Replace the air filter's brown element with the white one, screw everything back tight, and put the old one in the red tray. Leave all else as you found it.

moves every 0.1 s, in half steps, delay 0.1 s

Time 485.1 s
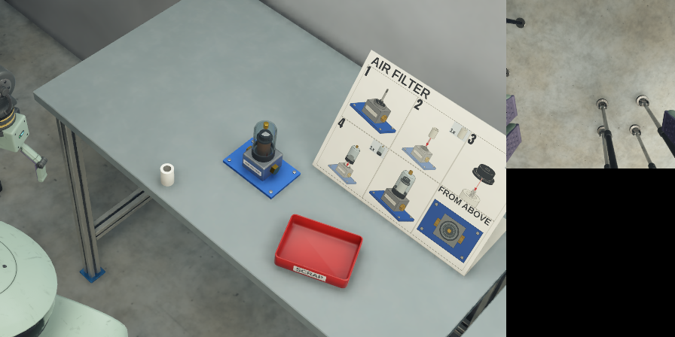C551 R404830510500600500595500469120e357794437

hold
B504499500
B516496500
B531492500
B545489500
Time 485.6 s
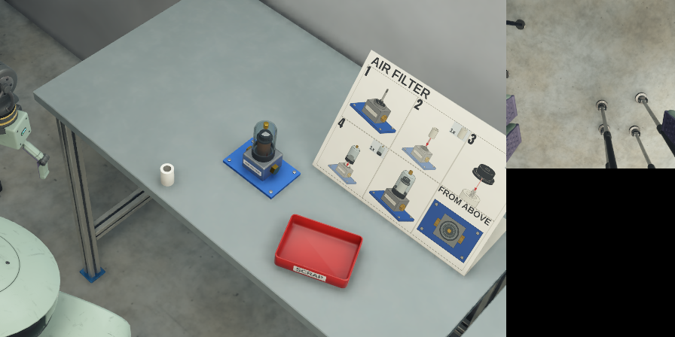C551 R406829513500600500595500469120e358794439

B554487501
B558486501
B555486501
B549488500
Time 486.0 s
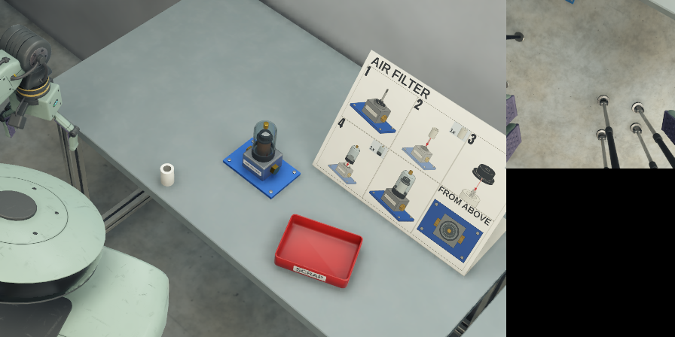C551 R418830533500600500595500469120e370794458

B537491500
B522494500
hold
hold
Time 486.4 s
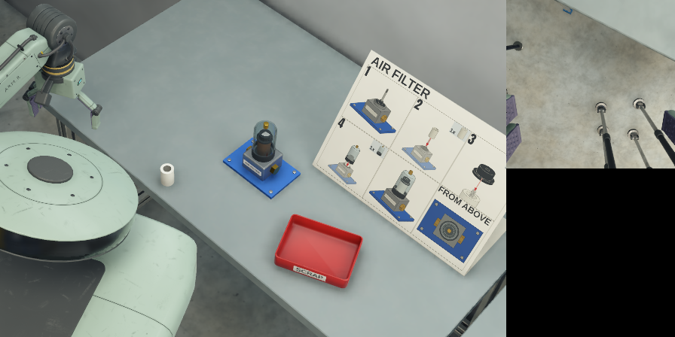C551 R426830546500600500595500469120e379794473

hold
hold
hold
hold
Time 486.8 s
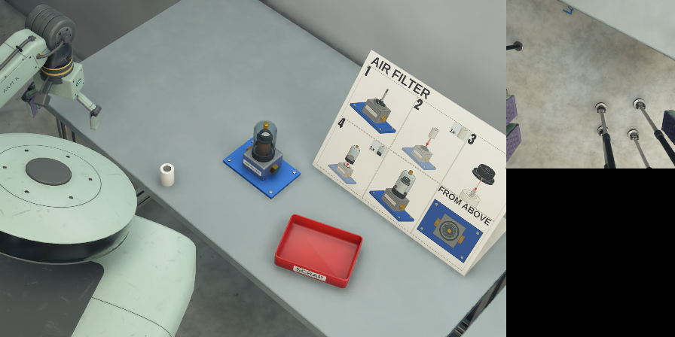C551 R426830545500600500595500469120e379794472

hold
R518492501500512500460
R542486503500526500460
R573484506500540500460
R597486508500554500460e535494564
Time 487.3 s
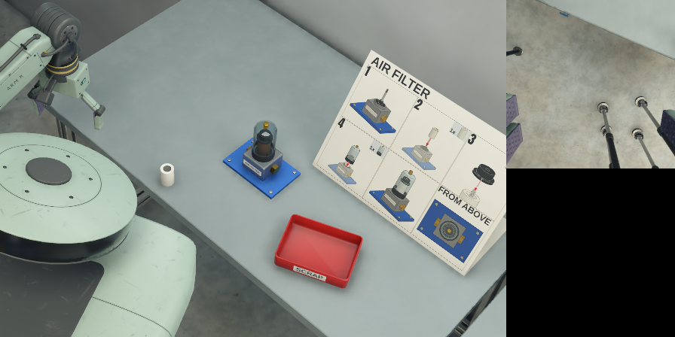C551 R430828545500600500592500461116e380794475

R611490510500568500466e544494573
R613492509500576500500e549500576
R613496509500580500500e555506581
R614496510500580500500e560510580
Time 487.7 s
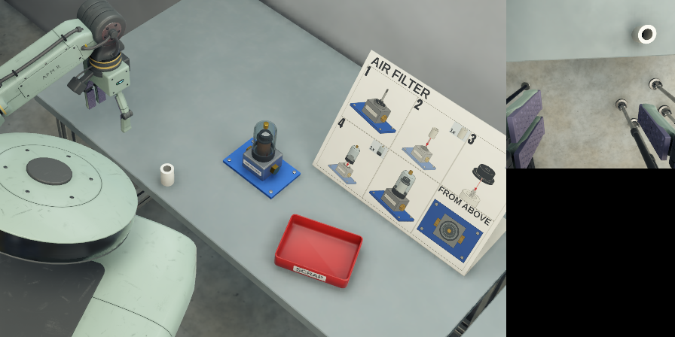C551 R452826547500600500565500424082e389793490

R616498509500580500500e568510579
R616498509499580498500e575508574
R613498509500580497500e578510568
R613498509502580499500e583512565
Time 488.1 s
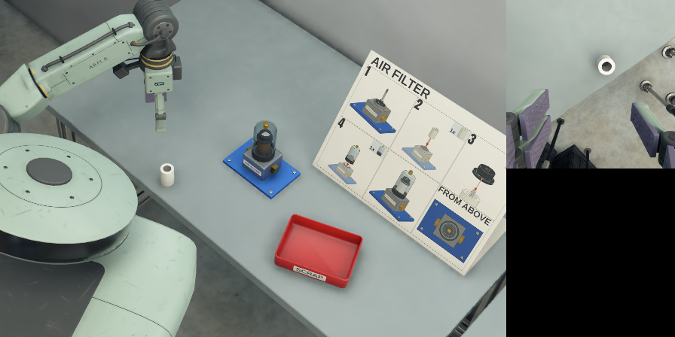C551 R476825549499600499511499401074e403795506

R613500509502580499500e588510558
R613500509500580500500e596508552
R611500510502578499500e594490536
R613500509500578497500e594482526
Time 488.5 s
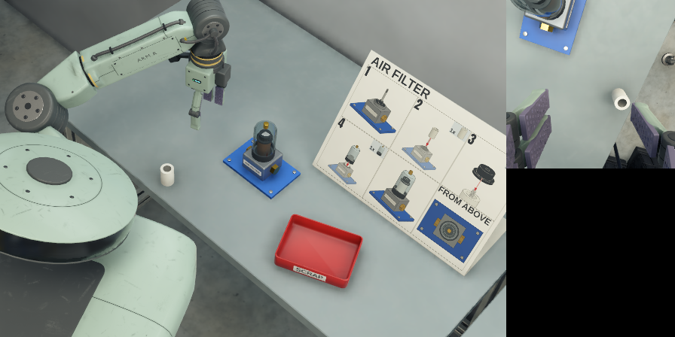C551 R500825551499600499453499412074e423797519

R606500509502572499500e590490521
R593500509502562499500e587504521
R569500507502548499500e565506513
R544500504502532499500
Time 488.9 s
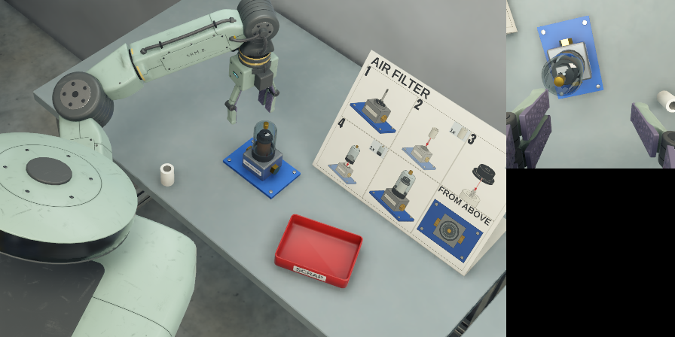C551 R523825553499600499415499447074e443795525

R521500504502516499500
R507500502
hold
hold
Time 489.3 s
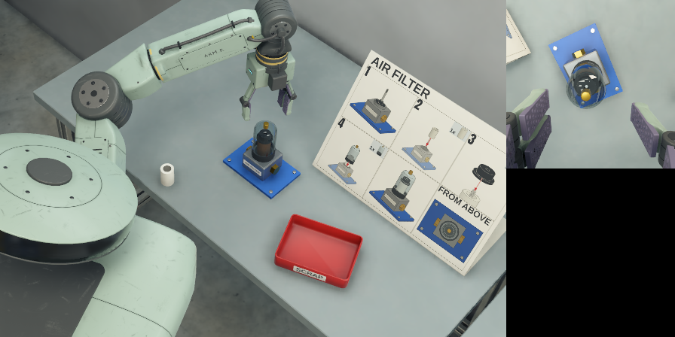C551 R529825553499600500408499461074e449796526

hold
hold
R501516502500536500491
R504532502500572500500e496522508
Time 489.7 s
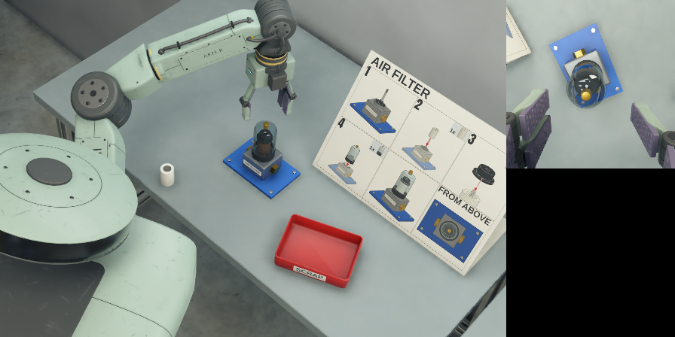C551 R529826553500600500405500469074e449797526

R505554504500594500500e489518506
R504566505500602500500e489526509
R504568502500608500500e488526507
R501562502500608500500e486520505
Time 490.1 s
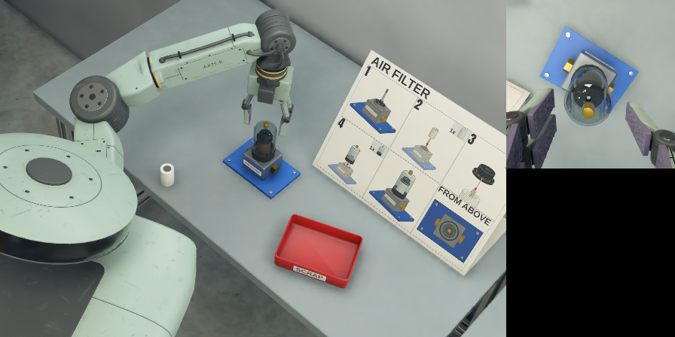C551 R530837554500600500405500531065e448801527

R500544500500600500500e488520504
R500528500499586498500e495524506
R500514500499550498500
R500504500500520500500
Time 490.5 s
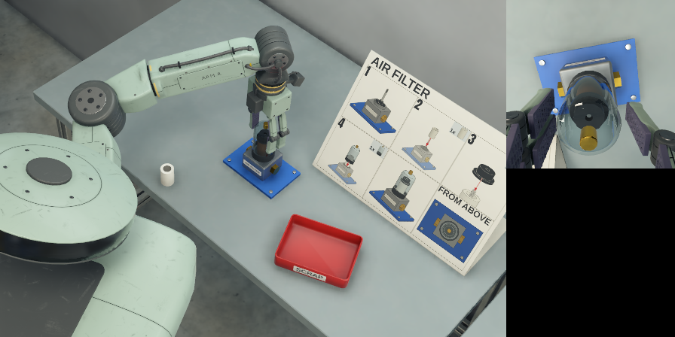C551 R530846554500600500446500584065e446806529

hold
hold
R500500500500500500474
hold
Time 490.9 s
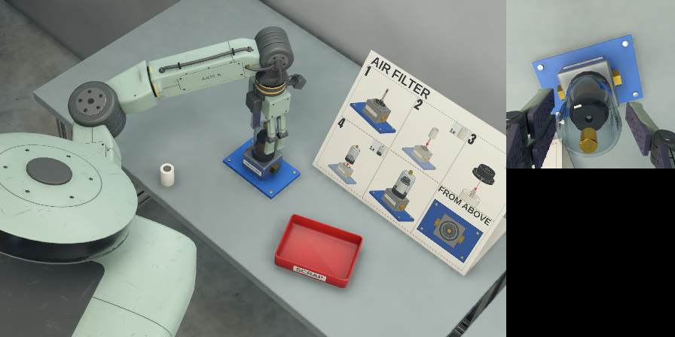C551 R530845554500600500448500585065e446806529

hold
hold
hold
hold
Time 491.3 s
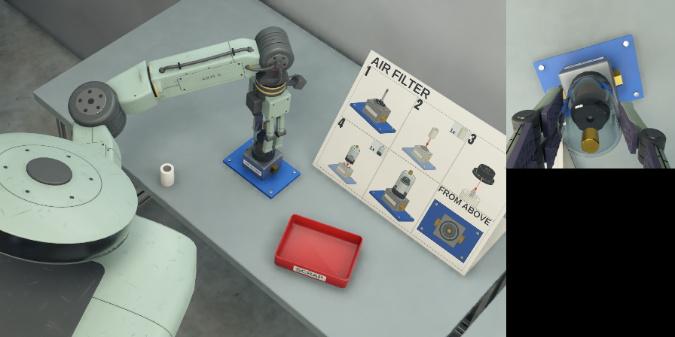C551 R530845554500600500448500586050e446806529

hold
hold
R498502501500494500500
R498500501500468500500
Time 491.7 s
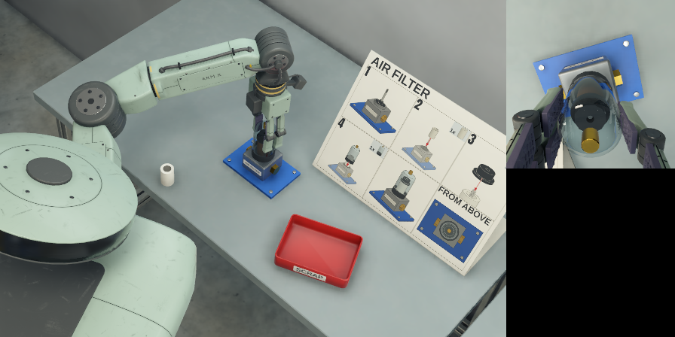C551 R530845554500600500448500585049e446806529

R498500501500438500500e498488497
R498500501500410500500
R500500500500394500500e497478492
R500500500500388500500
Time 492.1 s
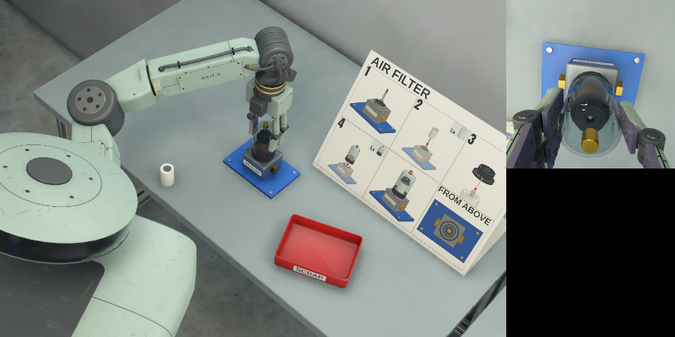C551 R530845554500600500410500543049e445803528

R500500500500384500500e498474491
R500500500500384500500
R500500500500386500500e498472491
R500500500500386500500
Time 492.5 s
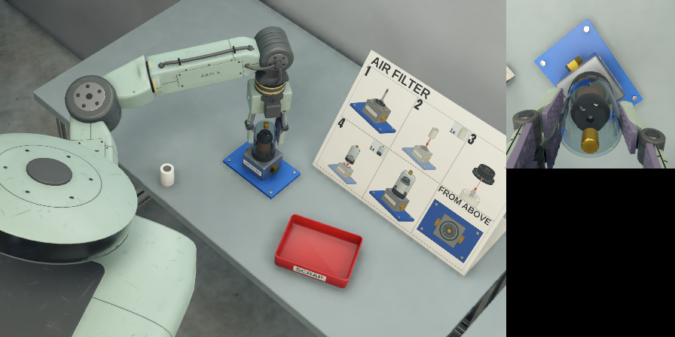C551 R530845554500600500404500471049e445800527

R500500500500388500500e503472490
R500500500500388500500e501486494
R500500500500386500500
R500500500500384500500e503500500
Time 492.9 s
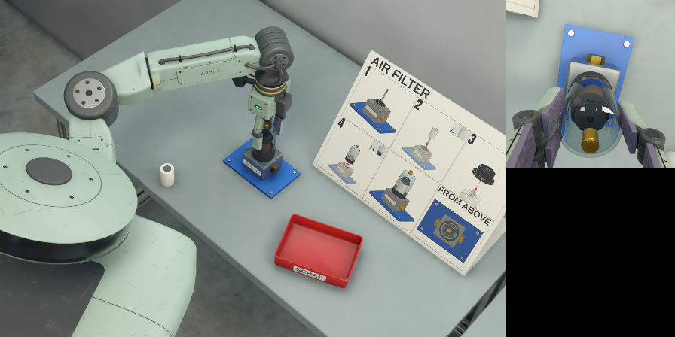C551 R530845554500600500456500410049e445795525

R500500500500386500500e504510505
R500500500498388501500
R500500500498388501500e500500500
R500500500500388500500e501502502
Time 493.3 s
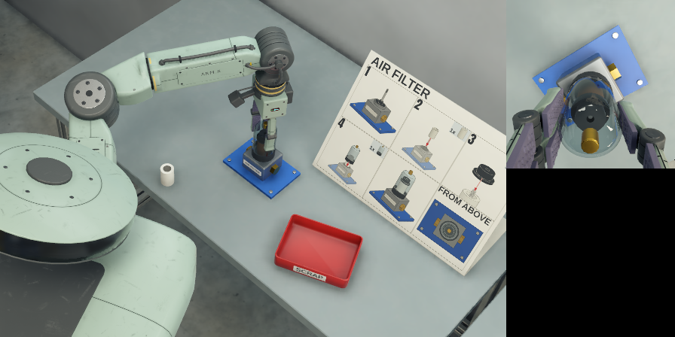C551 R530845554500600500537500407049e445796525

R500500500500388500500
R500500500500388500500e501504502
R500500500500388500500
R500500500500402500500
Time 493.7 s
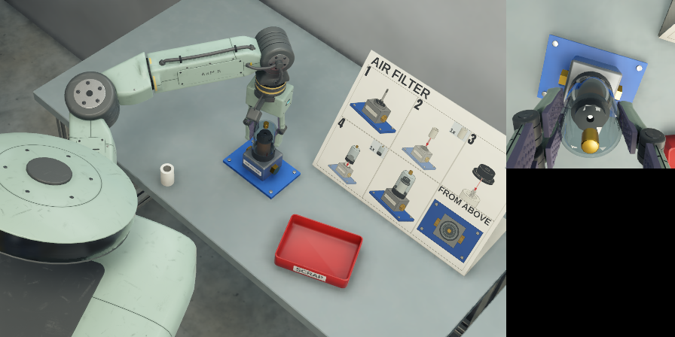C551 R530845554500600500593500464049e445796525

R500500500500424500500
R500500500500456500500
hold
hold
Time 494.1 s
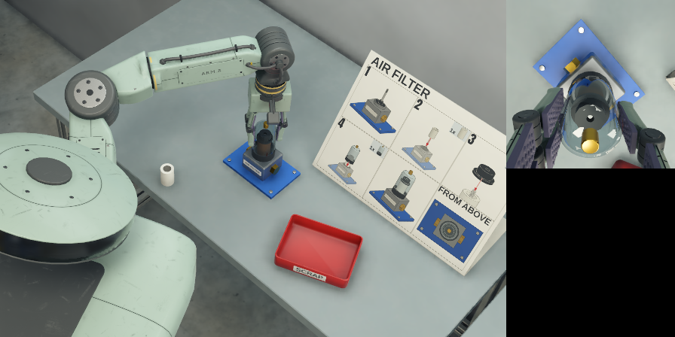C551 R530845554500600500600500510049e445794525

R500500500500500500500
R500500500500500500510
R500500500500500500508
hold
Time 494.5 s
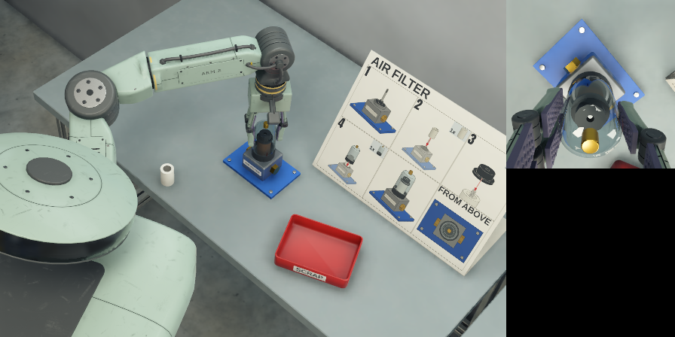C551 R530845554500600500600500510053e445794525

hold
R500500500500506500500
R500500500500540500500e500506503
R500500500500578500500
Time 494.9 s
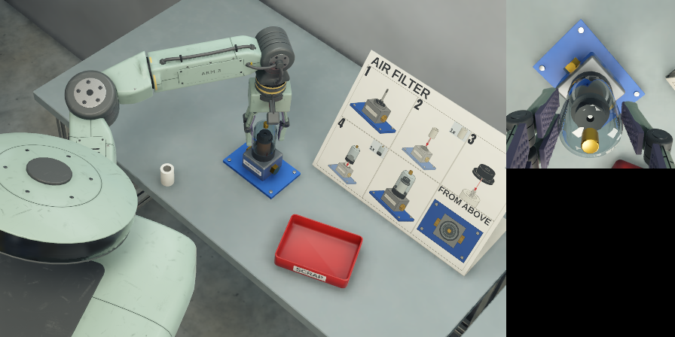C551 R530845554500600500600500505057e445794525

R500502500500602500500e499522508
R502502499500608500500
R500500500500610500500e502522509
R500500500498610501500
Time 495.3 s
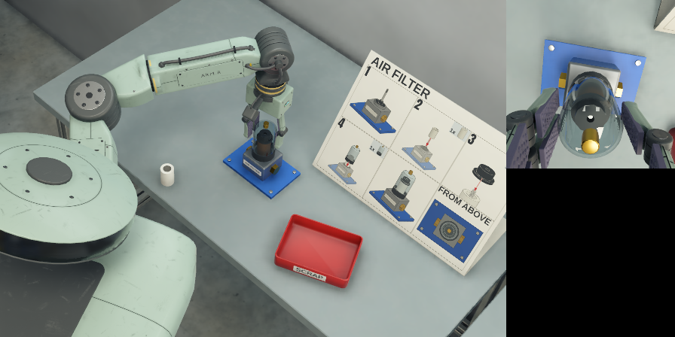C551 R530845554500600500578500437057e445799526

R500500500500612500500e503520508
R502500499500612500500
R499500498500612500500e501516504
R500500500500612500500
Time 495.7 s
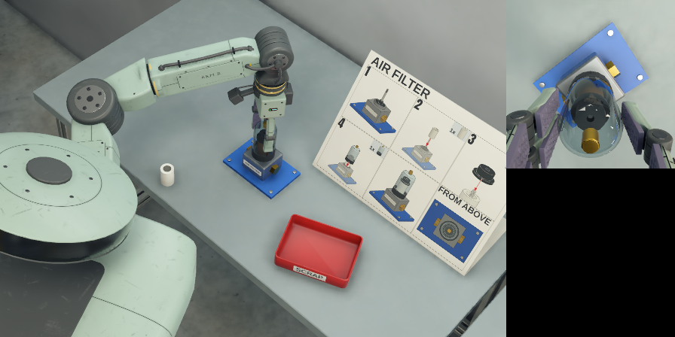C551 R530845554500600500497500400057e446804528

R498500501500610500500e502512503
R500502500500610500500e502494499
R500500500500612500500e498490497
R500500500500612500500
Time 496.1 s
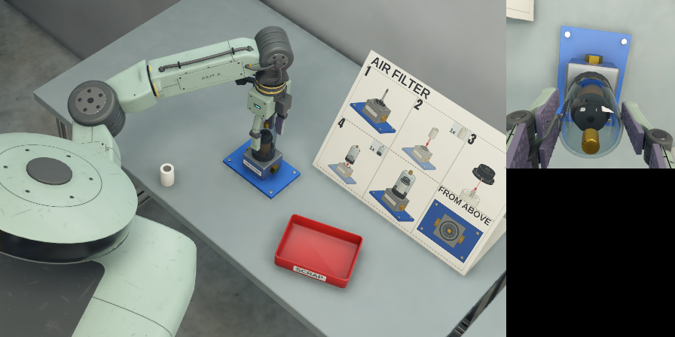C551 R530845554500600500426500433057e446805528

R500500500500612500500e500500500
R500502500500610500500e496486495
R500498500502608499500
R500500500500598500500e500512503
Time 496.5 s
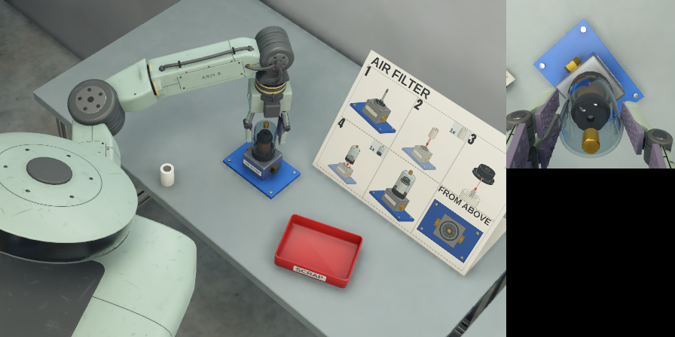C551 R530845554500600500400500497057e446804528

R500500500500562500500
R500500500
hold
hold
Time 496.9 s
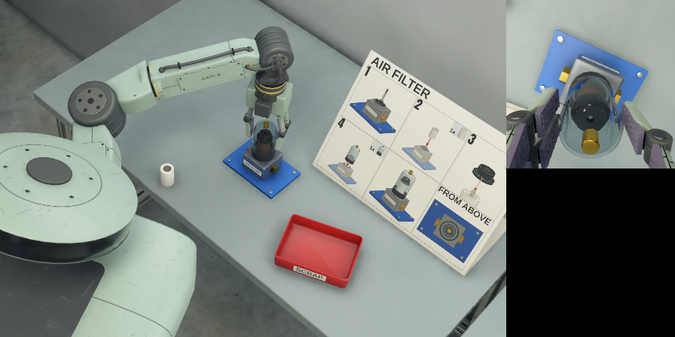C551 R530845554500600500406500533057e446806529

R500500500500500500483
hold
hold
hold
hold
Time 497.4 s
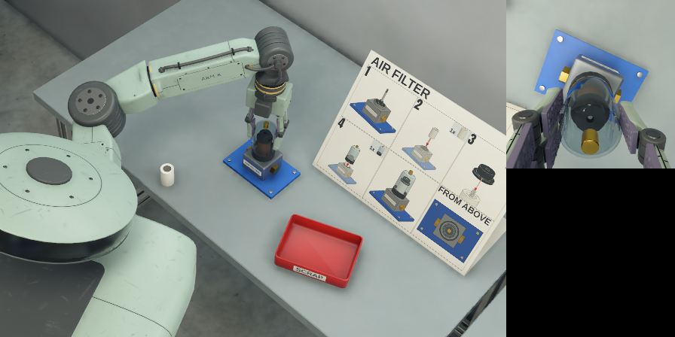C551 R530845554500600500406500533050e446806529

hold
R500500500500484500500
R500500500500456500500
R500500500500424500500e499486496
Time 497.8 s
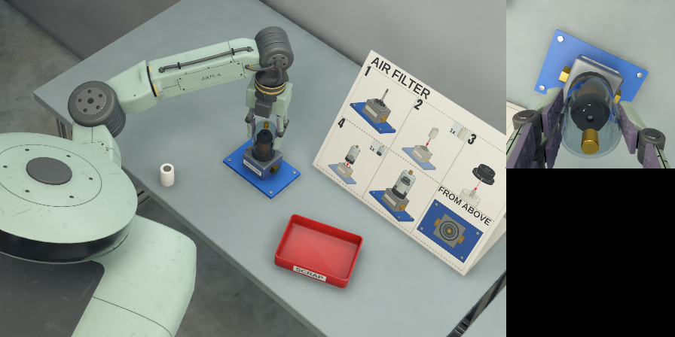C551 R530845554500600500403500525049e446806529

R500500500500402500500
R500500500500390500500e497476492
R500500500500388500500
R500500500500388500500e498474491
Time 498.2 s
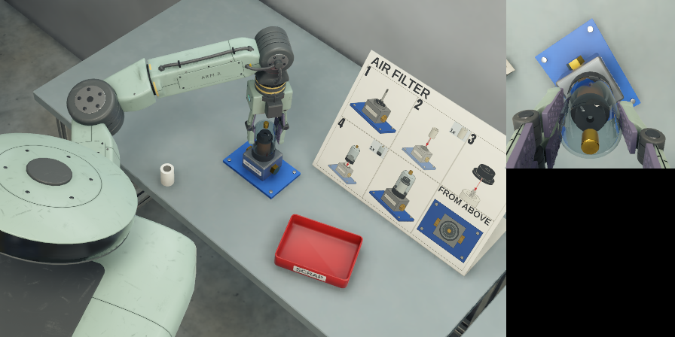C551 R530845554500600500406500465049e445803528

R500500500500384500500
R500500500501386502500e500474490
R500500500501388502500
R500500500500388500500e500474490
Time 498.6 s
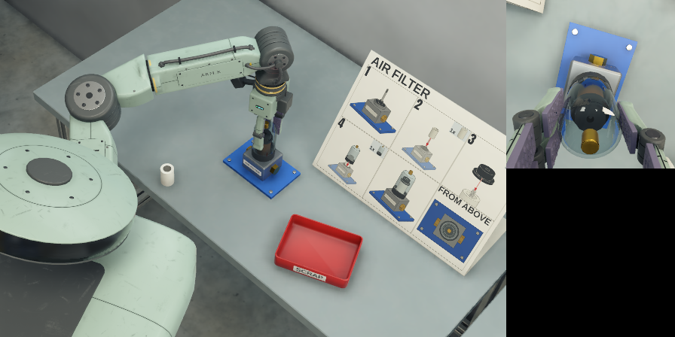C551 R530845554500600500472500404049e445797525

R500500500500386500500e499494498
R500500500500386500500
R500500500500386500500
R500500500500386500500e500502500
